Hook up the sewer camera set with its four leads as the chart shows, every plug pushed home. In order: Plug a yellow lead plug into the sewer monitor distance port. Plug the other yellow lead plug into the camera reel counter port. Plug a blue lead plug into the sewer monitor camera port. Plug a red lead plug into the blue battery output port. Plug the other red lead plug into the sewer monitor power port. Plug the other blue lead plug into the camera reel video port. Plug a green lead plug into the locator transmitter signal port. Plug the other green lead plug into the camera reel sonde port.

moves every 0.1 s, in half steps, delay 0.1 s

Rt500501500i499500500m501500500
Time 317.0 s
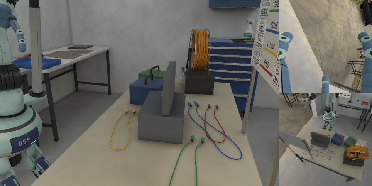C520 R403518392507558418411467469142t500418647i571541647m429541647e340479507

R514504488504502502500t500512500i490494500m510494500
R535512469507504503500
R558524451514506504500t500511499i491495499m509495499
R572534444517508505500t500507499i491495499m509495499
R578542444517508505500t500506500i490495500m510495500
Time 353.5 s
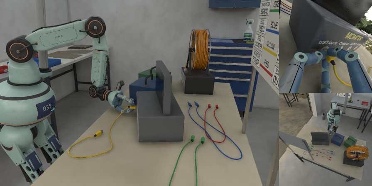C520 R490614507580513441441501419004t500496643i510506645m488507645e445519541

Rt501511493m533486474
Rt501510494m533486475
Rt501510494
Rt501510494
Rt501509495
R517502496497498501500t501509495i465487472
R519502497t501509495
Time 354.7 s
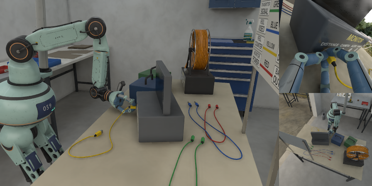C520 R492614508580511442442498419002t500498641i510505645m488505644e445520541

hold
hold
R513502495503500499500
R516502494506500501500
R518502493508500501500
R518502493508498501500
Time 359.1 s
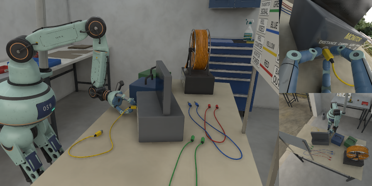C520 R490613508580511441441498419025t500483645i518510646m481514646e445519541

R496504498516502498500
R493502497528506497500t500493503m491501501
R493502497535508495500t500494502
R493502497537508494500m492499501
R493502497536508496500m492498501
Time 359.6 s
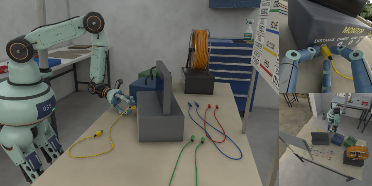C520 R488613507578522442438516423031t500477648i518510647m479516647e443513540

R491502496536510496500t500501499
R490500498539510495500t500503499m495498500
R492498499535508495500t500503499
R496498498520504498500m499499499
R499500497m503499500
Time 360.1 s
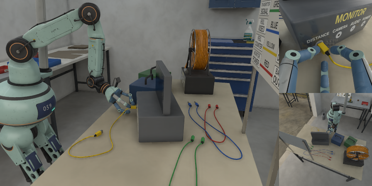C520 R485614506575538446434541437032t500478647i518510647m473513647e439503537

Rm506499500
Rm508498500
Rt500506500i495498500
R499496502m506498499
R499494502502502501500t500506500i495498500m506497500
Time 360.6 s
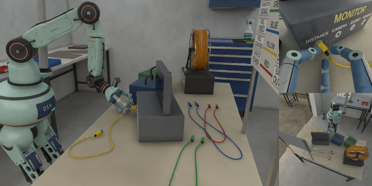C520 R485614506575539446433541438024t500481647i517509647m481511647e439502536

Rt500500499i495497500
R500500500500500500500i495497500m505498500
R503502499i495497500m505497500
R504502500i499499499m505497499
R508502501i500500499m505497499
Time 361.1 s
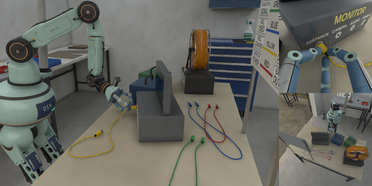C520 R486613506574540446433542438013t500482646i510506647m488507647e438501536

R509500504m505497499
R509498504t500502499i496497498m503498498
R512498503t500505498i491494496m507495496
hold
hold
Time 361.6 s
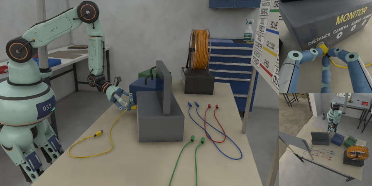C520 R486613507574540446433541439011t500485645i511508646m490507647e438501537

hold
R514500502
R517498501
R517498501
R519500502
R519500502
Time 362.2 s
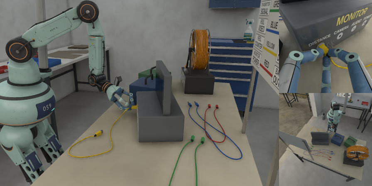C520 R487613507574540445432541439010t500487644i510509647m490508647e438501537

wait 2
R511500500
R502500501
R497502501
R494502499
R493500501t500499500i496496497m503497497
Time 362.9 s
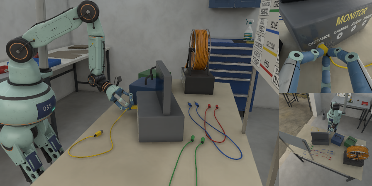C520 R487613507574540446433541439009t500487644i510508647m491507647e438501536

Rt500496502i502501499m496502500
Rt500494502i506504500m492505501
Ri507504500m491506501
Rm494504501
Ri502502500
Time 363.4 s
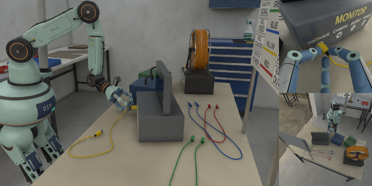C520 R486613507574540446433542438019t500481646i515508646m485508646e438501537

hold
hold
R498500499
R496500498
hold
hold
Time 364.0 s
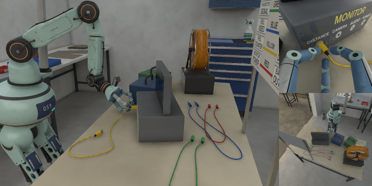C520 R485613507574540446433542438024t500480647i517510646m483510647e438501536

hold
R481486520t500496500i504502500m497502500
R460472542
R455464559499492506500
R462464564499482517500
R473464564500476522500
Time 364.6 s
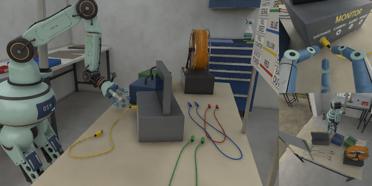C520 R479608515575541448434540437031t500476647i520512646m480512647e434495543

R481466564497472523500
R488470564495468522500
R490470565493466521500
R494470565493466517500
R499472565494466515500
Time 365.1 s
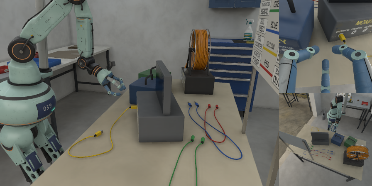C520 R473599533577555467447525419032t500476647i521512647m480512647e420479546

R501472568490466513500
R501470568489466511500
R501470568491464507500
R499468569490464504500
R499466569488464502500
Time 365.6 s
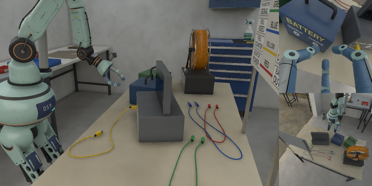C520 R473592552578561486474512404032t500476647i521512647m480512647e408469546

R501468570489464500500
R502468571488464497500
R502466571487464495500
R501464570488464493500
R502464571489466491500
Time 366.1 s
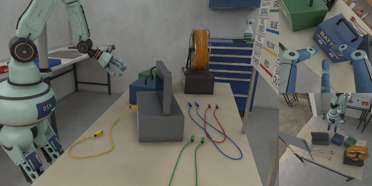C520 R473583572580559506508500400032t500476647i521512647m480512647e400464547

R502464571488466488500
R502464571489466485500
R503464569490468483500
R503462569488468482500
R501462568489470480500
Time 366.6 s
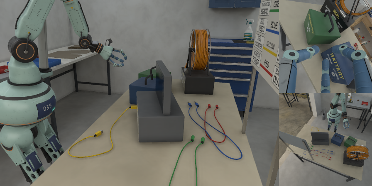C520 R473572592582551525537485408032t500476647i521512647m480512647e396462548

R500466561491472481500
R501478538495482487500
R502492512
hold
hold
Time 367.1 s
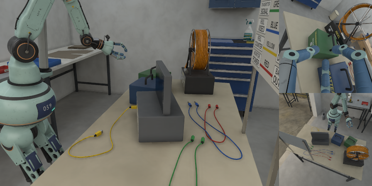C520 R474565605582542538551473418032t500476647i521512647m480512647e395462550

hold
hold
B502501500
B505505500
R502502501 B510510500
B515515500
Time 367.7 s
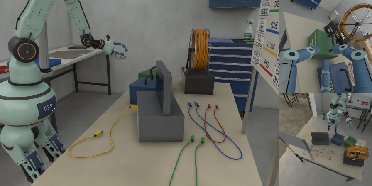C520 R475565605582542538551474418032t500476647i521512647m480512647e396462550

B519520500
B524525500
B528529501
B530531501
B532533500
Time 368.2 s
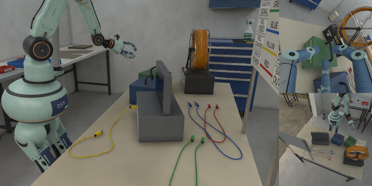C520 R491565615582542538551474418032t500476647i521512647m480512647e410462558

B534535500
B535536501
B535536501
B534535500
B533534500
